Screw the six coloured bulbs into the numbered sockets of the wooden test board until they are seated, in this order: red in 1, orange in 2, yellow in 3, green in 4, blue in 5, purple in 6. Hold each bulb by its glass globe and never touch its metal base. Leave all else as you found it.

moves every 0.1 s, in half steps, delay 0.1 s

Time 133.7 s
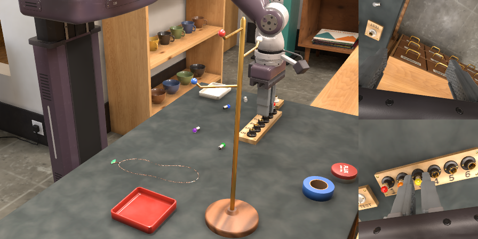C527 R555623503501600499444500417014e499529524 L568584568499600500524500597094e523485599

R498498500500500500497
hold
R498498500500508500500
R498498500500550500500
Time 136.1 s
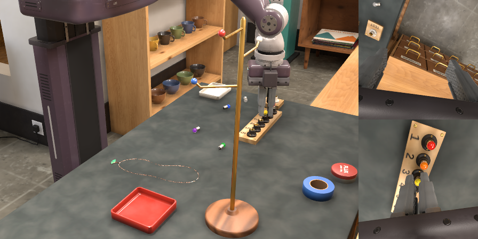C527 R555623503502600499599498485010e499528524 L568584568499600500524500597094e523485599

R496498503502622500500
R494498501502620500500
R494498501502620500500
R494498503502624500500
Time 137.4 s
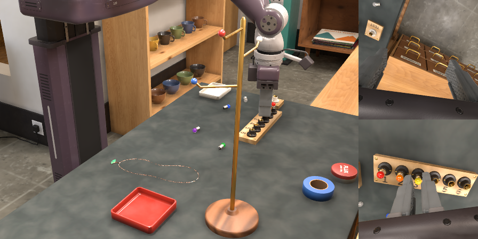C527 R554621502501600499489499401015e498524523 L568584568499600500524500597094e523485599

R479476483500420502507
R479482483500404502500
R479486483500402500500
R477490483498400500500
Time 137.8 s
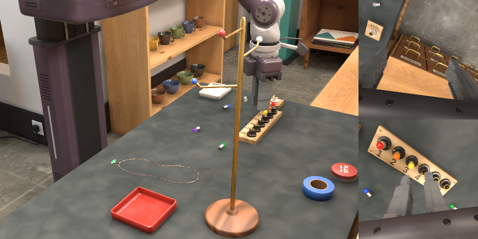C527 R551616499501600500537499407022e497520521 L568584568499600500524500597094e523485599

R477492481498400500500
R477492481500402502500
R477494481500402502500
R477496479500404502500
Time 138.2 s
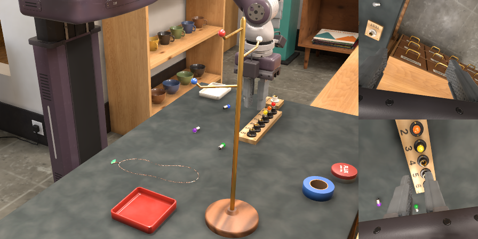C527 R546615494501600500593499464022e494516518 L568584568499600500524500597094e523485599

R475496479498404500500
R475498479498404500500
R475500479500404502500
R475502481500404502500
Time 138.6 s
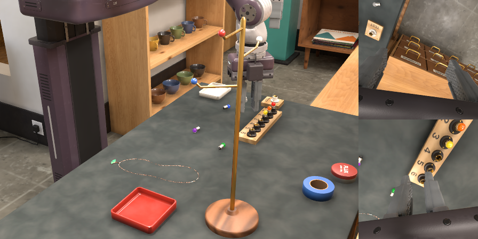C527 R542615490501600499597499525022e492514516 L568584568499600500524500597094e523485599

R477504479500404500500
R477504481500404500500
R477506481498404500500
R477508481498402500500
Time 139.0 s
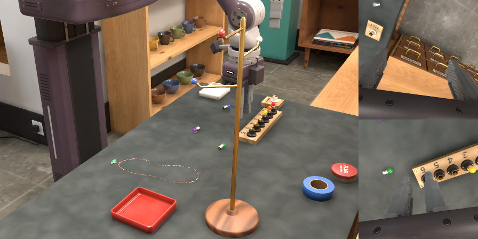C527 R537616486501600500558499582022e490514513 L568584568499600500524500597094e523485599

R479510483500402502500
R482512484500402502500
R484512484500402500500
R484514486500400500500
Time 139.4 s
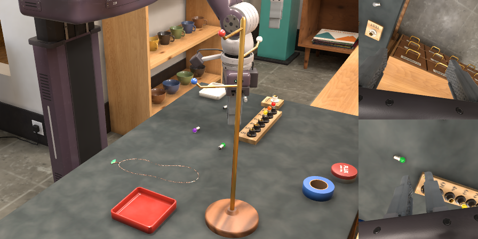C527 R533618481500600500489500599022e489516510 L568584568499600500524500597094e523485599

R484518488498402500500
R484522490498416500500
R489524492500434500500
R491524495500462500500
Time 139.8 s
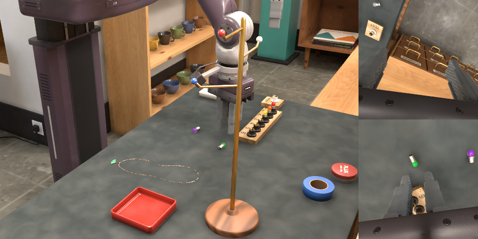C527 R530623478500600500428500569022e488518508 L568584568499600500524500597094e523485599

R494522499500484498500
R496514501
hold
hold
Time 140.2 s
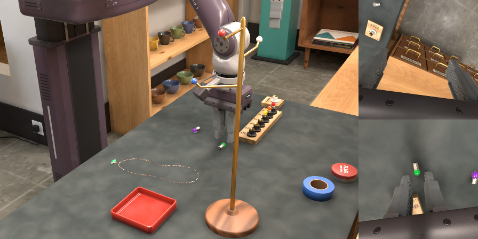C527 R529627477500600500417500555022e487522507 L568584568499600500524500597094e523485599

hold
R498502502500500500495
R501508504500498500500
R501512504
R500510502
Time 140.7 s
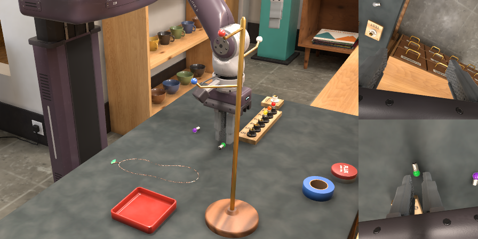C527 R529629478500600500416500555017e488524507 L568584568499600500524500597094e523485599

R498508502
R498504502
hold
hold
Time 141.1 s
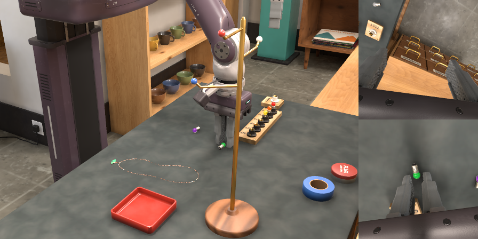C527 R529631478500600500416500555017e488525507 L568584568499600500524500597094e523485599

hold
R498498500500498500497
R498498500500498500496
hold
R498498502500500500497
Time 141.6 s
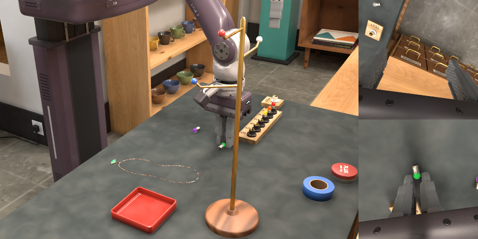C527 R530631478500600500416500554013e488525506 L568584568499600500524500597094e523485599

hold
R498498502500500500497
hold
hold
R503486504500504500500
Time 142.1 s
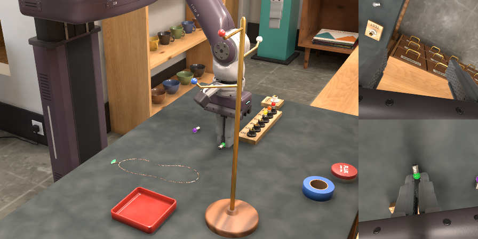C527 R529631478500600500416500554010e488525506 L568584568499600500524500597094e523485599

R509466507498512500500
R520454513498534500500
R533454519500564500500
R544460524500586500500
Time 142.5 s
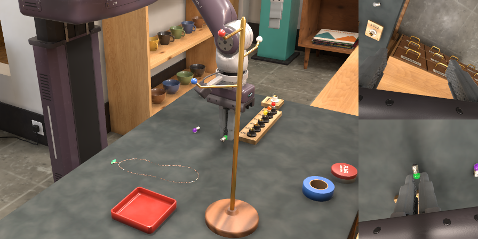C527 R532625479500600500423500564010e489521508 L568584568499600500524500597094e523485599

R553466529500592500500
R555472532500592500500
R557476534499590496500
R559482534499590494500
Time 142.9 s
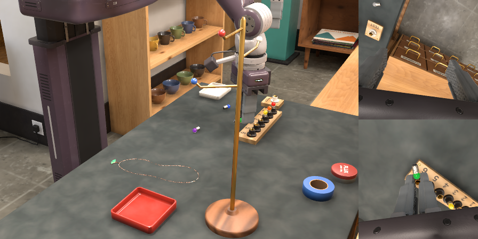C527 R544617486500600499485501599010e493522515 L568584568499600500524500597094e523485599

R559486534499592490500
R553490529495570477500
R544494522488534457500e499442522 Le502506500
R526496514480508446500e495456509 Le504498497
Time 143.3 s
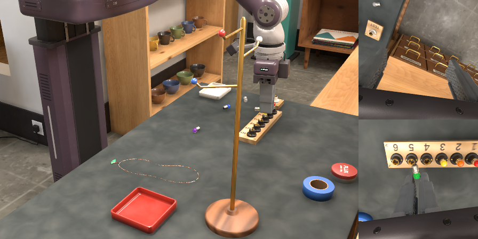C527 R557615492511599494540501592010e496519520 L568584568499600500524500597094e523485599

R509496509475498441500
R499498504471498438500
R494502501471500438500
R496502501474500443500e507514495 Le502506498
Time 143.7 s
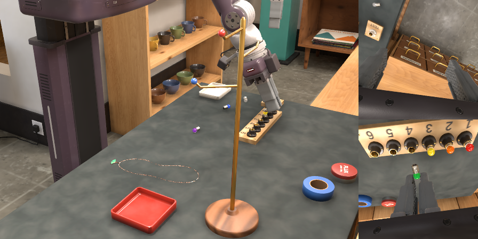C527 R559616494546586480541500591010e491512523 L568584568499600500524500597094e523484599

R496502501479498452500
R496504501483498464500
R496504501488500475500
R496502501492500485500
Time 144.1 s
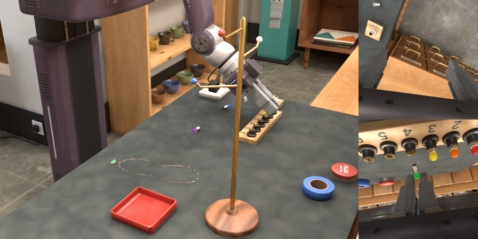C527 R559617493573560468540500591010e492518522 L568585568499600500524500597094e523485599

hold
hold
hold
R498512498
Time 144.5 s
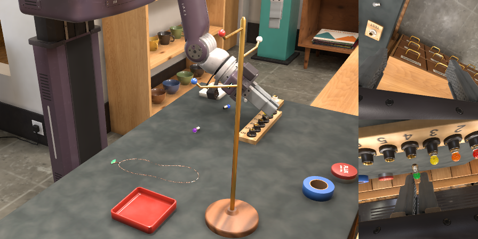C527 R559617493576556467540500591010e492520522 L568584568499600500524500597094e523484599

R498522498
R496518501
R494506503
R491498505
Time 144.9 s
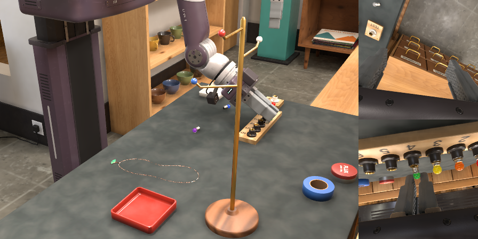C527 R559620493576556467540500591010e493523522 L568584568499600500524500597094e523484599

R489492506
R489492506
R489494506
R490492503
